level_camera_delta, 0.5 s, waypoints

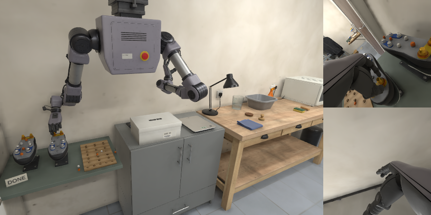R 103 149 1405, 64 -68 35, -73 -41 55, 96, tips 15 -12 123, 26 105 124, 5 106 125, -16 106 122, -40 102 103. L -719 623 1141, 0 100 0, -26 -1 97, 11, tips 15 -28 124, 22 -65 125, 5 -44 74, -11 -40 66, -27 -38 59. Base. Camera 813, 1 34 94, 100 -3 0

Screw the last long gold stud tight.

R500500500 L500501499500500500490t500493500i499506500m500500500r500499499l500500499 B500500500
